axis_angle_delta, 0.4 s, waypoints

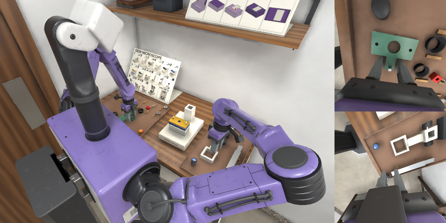R 450 -170 172, 0 0 -100, 100 0 0, 22. L 388 399 19, 0 1 -100, 98 19 0, 40. Base. Camera -64 -403 812, 53 55 -64, 72 -69 0

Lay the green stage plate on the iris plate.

right position: 0.0 0.0 0.0
left position: 0.0 0.0 0.0; rotation: -0.39 -0.01 0.92 0.6; gripper: 0.0
base: 0.0 0.0 0.0
